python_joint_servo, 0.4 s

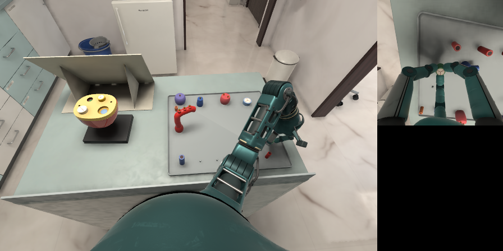R joints 38 40 85 -40 -107 -125, 435 -361 909, 1 -1 -100, 37 93 0, 15, tips 0 -15 152, 14 8 152, -14 8 151. Torso joints 622. Base. Head -5 54. Camera 102 -6 1506, 58 -5 -81, -9 -100 0
arm.servo_j([0.660, 0.697, 1.492, -0.701, -1.864, -2.174])
arm.gripper.move(0.015)
arm.move_thumb(0.000, -0.015, 0.152)
arm.move_index(0.014, 0.008, 0.152)
arm.move_middle(-0.014, 0.008, 0.151)
torso.move(0.622)
base.move(0.000, 0.000, 0.000)
head.move(-0.086, 0.951)

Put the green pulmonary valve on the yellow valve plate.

arm.servo_j([0.653, 0.730, 1.534, -0.719, -1.913, -2.218])
arm.gripper.move(0.000)
arm.move_thumb(0.000, 0.002, 0.142)
arm.move_index(-0.009, -0.005, 0.137)
arm.move_middle(0.009, -0.005, 0.137)
head.move(-0.083, 0.951)
